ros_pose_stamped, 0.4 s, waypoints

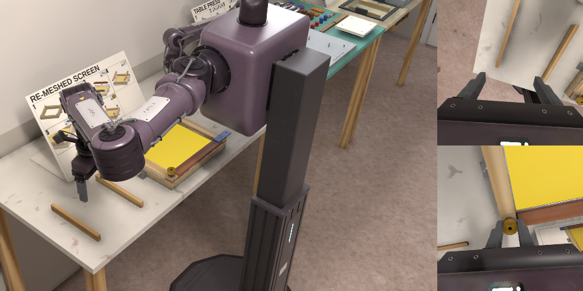R 433 -157 67, 0 0 -100, 12 99 0, 25. L 268 388 166, 0 0 -100, 26 -97 0, 90. Base. Camera -575 1069 1131, 44 -66 -61, -80 -59 7
right_pose: {position: {x: 0.4329, y: -0.1566, z: 0.0669}, orientation: {x: 0.061, y: 0.998, z: 0.000, w: 0.001}}
right_gripper: {position: 0.0253}
left_pose: {position: {x: 0.2683, y: 0.3875, z: 0.1661}, orientation: {x: 0.992, y: 0.130, z: 0.001, w: 0.001}}
left_gripper: {position: 0.0898}
base: {forward: 0.0000, left: 0.0000, turn_left: 0.000}

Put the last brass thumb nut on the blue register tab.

right_pose: {position: {x: 0.4336, y: -0.1564, z: 0.0791}, orientation: {x: 0.061, y: 0.998, z: 0.000, w: 0.000}}
right_gripper: {position: 0.0403}
left_pose: {position: {x: 0.2672, y: 0.3876, z: 0.1661}, orientation: {x: 0.992, y: 0.130, z: 0.002, w: 0.001}}
